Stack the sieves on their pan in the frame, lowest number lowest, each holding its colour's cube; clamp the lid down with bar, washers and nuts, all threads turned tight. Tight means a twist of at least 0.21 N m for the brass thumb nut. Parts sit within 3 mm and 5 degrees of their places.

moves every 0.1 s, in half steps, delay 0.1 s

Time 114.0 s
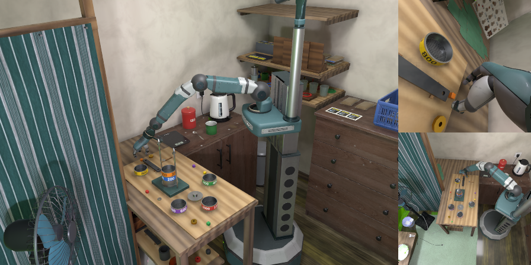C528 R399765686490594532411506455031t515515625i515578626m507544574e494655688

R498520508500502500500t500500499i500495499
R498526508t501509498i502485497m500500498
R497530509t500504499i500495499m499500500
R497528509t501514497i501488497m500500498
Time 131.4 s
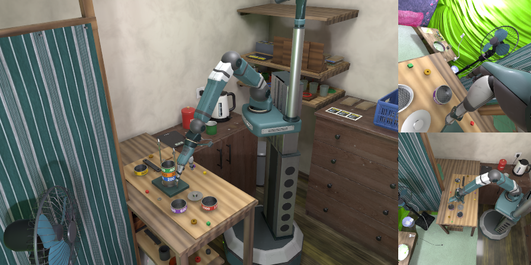C528 R474731577492599506441500419071t515488623i515605624m506544574e534615644

R558554429501478504500
R559554430502480503500
R559556430502480503500
R558556433501480504500
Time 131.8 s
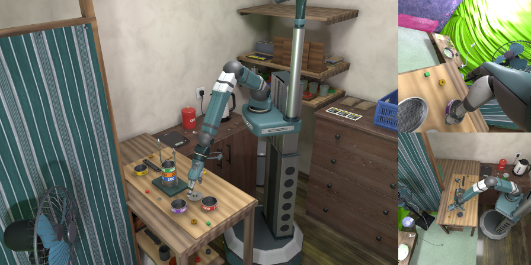C528 R485742562488599506455500411071t515488623i515605624m506544574e536624634

R557558434501480504500
R551556441499484503500
R546554447500488500500
R532546461500492500500
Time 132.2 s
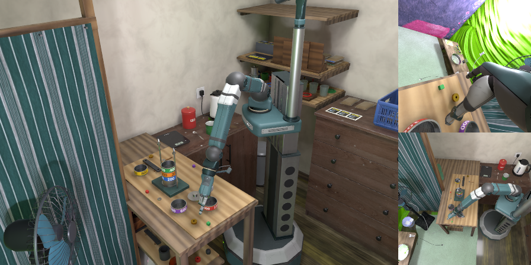C528 R496754548485599505468500405071t515488623i515605624m506544574e539635624

R519536478
R509520489498498501500
hold
R502498499
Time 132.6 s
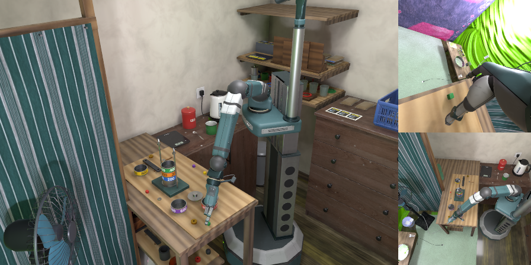C528 R500762543485599505472500404071t515488623i515605624m506544574e540643620

hold
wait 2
R498500501t500511501i500484501
R498502501499502498500
R498502501499504498500t500514501i500486501
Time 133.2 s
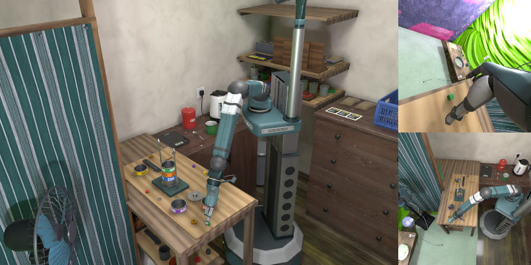C528 R500762543485599504472500404071t515488623i515605624m506544574e540642620

R498502501499504498500t500512500i500488500
R498504501501504497500t500512500i500487500
R497506502499506496500t500512500i500489500
R497506502499508496500t500512500i500490500
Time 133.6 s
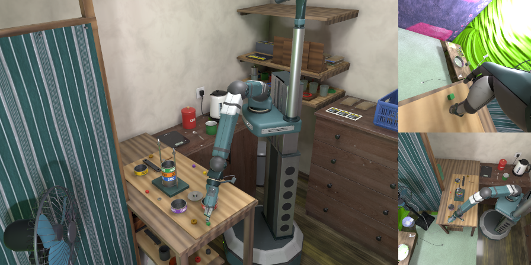C528 R500762543487599504469500405040t515507624i515581625m506544574e540643620

R497508502497508495500t500510500i500495500
R495514503497510495500t500505500i500498500
R493522505498510494500t500504499i500492499m500500499
R492536503499508496500t500502500i500498500m500500501
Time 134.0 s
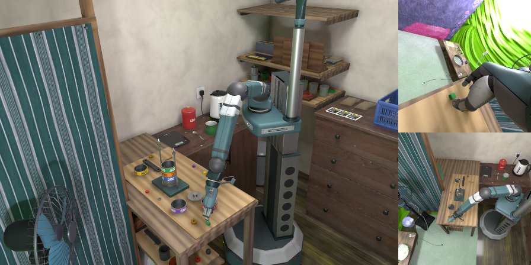C528 R499764543490599503464499407025t515519625i515573625m506544574e539645619

R494548502t500505499i500494499m500500499
R497542502t501516497i502486496m500500498
R498526501t500503500i500497500m500501500
Rt500497501i499506501m500500501
